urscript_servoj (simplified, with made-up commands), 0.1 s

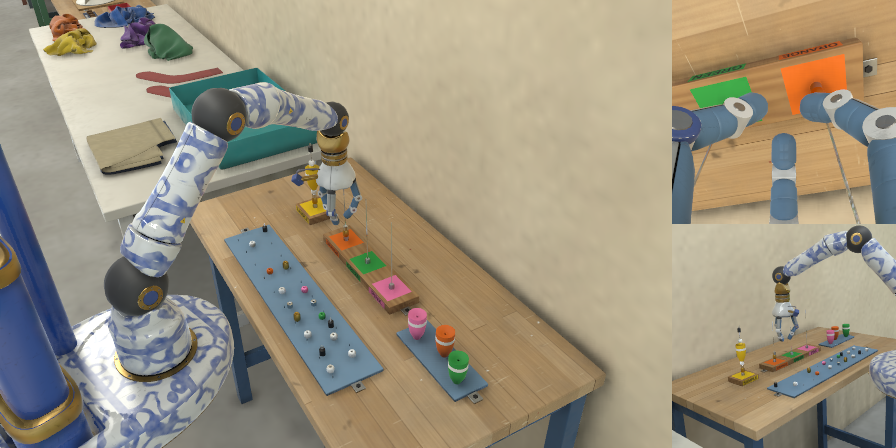R joints 3 36 8 84 -6 60 -23, 587 20 129, 1 0 -100, 87 49 1, 26, tips 0 -21 146, 18 11 146, -18 10 147. Torso joints 514. Base. Camera -287 -910 979, 56 60 -57, 71 -71 -5
servoj([0.0604, 0.6226, 0.1457, 1.4625, -0.0972, 1.0532, -0.4032])
rq_move(209)
set_thumb([0.000, -0.021, 0.146])
set_index([0.018, 0.011, 0.146])
set_middle([-0.018, 0.010, 0.147])
set_torso([0.514])
set_base([0.000, 0.000, 0.0000])

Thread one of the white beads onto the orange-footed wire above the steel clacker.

servoj([0.0846, 0.5120, 0.1477, 1.6912, -0.0891, 0.9402, -0.4119])
rq_move(205)
set_index([0.019, 0.011, 0.146])
set_middle([-0.019, 0.011, 0.147])
set_base([0.000, 0.000, 0.0001])
